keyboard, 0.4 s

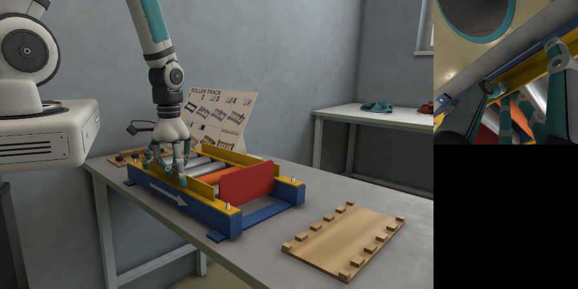R -124 285 802, 1 100 0, 75 0 66, 2, tips 0 -7 146, 89 -29 145, 5 8 148, -7 8 148, -89 -29 145. Base. Camera 378, 0 26 97, 100 2 0

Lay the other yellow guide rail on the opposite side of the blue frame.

> a1 r22 w2 z3 thumb 0 -6 2 middle 4 5 2 ring -4 5 2
